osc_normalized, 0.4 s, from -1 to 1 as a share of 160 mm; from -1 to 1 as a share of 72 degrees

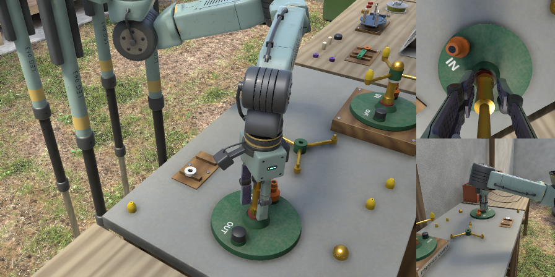R 703 -152 61, 0 0 -100, 86 -52 0, 36. Base. Camera 993 -635 612, -53 62 -58, 76 65 0

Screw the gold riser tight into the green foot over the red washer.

[0.000, 0.000, 0.000, -0.002, -0.002, 0.000, 1.00, 0.000, 0.000, 0.000]
